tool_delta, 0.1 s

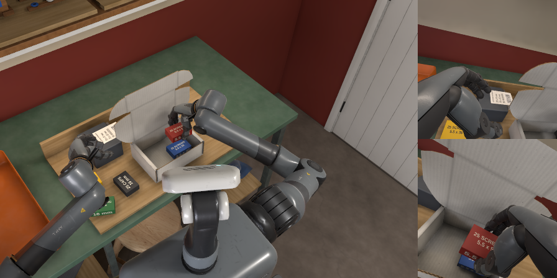R -42 1022 911, -16 98 -11, -54 1 84, 47, tips 16 14 124, 26 77 125, 6 78 124, -14 42 57. L -274 954 767, 44 65 62, 82 0 -58, 59, tips 16 -9 123, 27 -84 125, 6 -85 125, -13 -40 67. Base. Camera 1167, 5 76 65, 100 -6 0

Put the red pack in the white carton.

R546499514502501492485t502515498i499490499m500495499r500500500 L500500500500500500501t500500500i500500500m500500500r500500500 B500500500
